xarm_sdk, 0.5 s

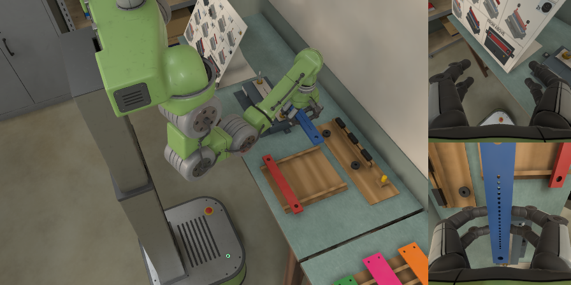R 486 -54 965, 0 0 -100, -100 0 0, 30, tips 19 -23 130, 18 23 129, -18 23 129, -18 -23 129. L 254 306 956, 50 61 -62, 77 -64 0, 101, tips 18 59 146, 18 -58 147, -18 -58 146, -18 59 147. Base. Camera -43 -822 1999, 16 60 -78, 93 -36 -8
right.set_servo_cartesian([485.9, -53.7, 964.8, -179.9, -0.2, -90.0])
right.set_gripper_position(204)
right.move_thumb(18.8, -23.1, 129.9)
right.move_index(18.4, 23.3, 129.2)
right.move_middle(-18.4, 23.1, 129.0)
right.move_ring(-18.4, -23.1, 129.2)
left.set_servo_cartesian([253.8, 306.0, 955.6, -179.9, -52.0, 50.0])
left.set_gripper_position(681)
left.move_thumb(18.4, 58.7, 146.4)
left.move_index(18.4, -58.4, 146.7)
left.move_middle(-18.4, -58.4, 146.4)
left.move_ring(-18.4, 58.8, 147.1)
base.move(0.0, 0.0, 0.0)

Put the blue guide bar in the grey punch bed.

right.set_servo_cartesian([475.9, 69.1, 969.6, -179.9, -0.2, -90.0])
right.set_gripper_position(104)
right.move_thumb(18.0, -12.0, 124.2)
right.move_index(18.4, 4.1, 119.9)
right.move_middle(-18.4, 4.2, 120.0)
right.move_ring(-18.4, -3.9, 120.1)
left.set_servo_cartesian([253.7, 306.3, 955.4, -179.9, -52.1, 50.0])
left.set_gripper_position(682)
left.move_thumb(18.4, 58.3, 146.1)
left.move_index(18.4, -58.3, 146.4)
left.move_ring(-18.4, 58.7, 147.2)
